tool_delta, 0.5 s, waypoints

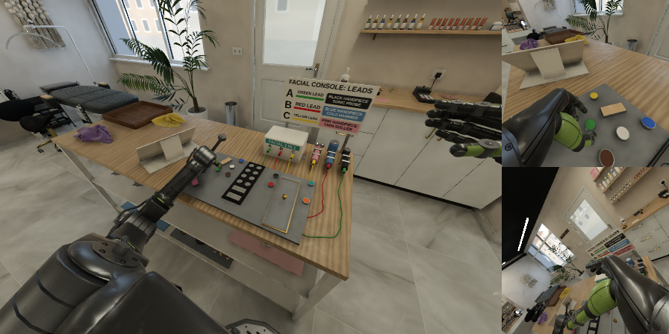R 286 110 220, -87 10 48, 47 -10 88, 96, tips 15 -12 123, 21 106 124, 4 106 125, -13 107 122, -28 104 102. L -167 514 620, 32 87 37, 75 0 -66, 25, tips 15 -19 124, 15 -75 126, 6 -43 75, -10 -40 66, -21 -39 60. Base. Camera 571, 0 65 76, 100 0 0

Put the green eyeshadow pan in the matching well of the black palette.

R500500500500500500500 L495498518500500500495t500496500i500504499m500500500r499500499l500500499 B500500500
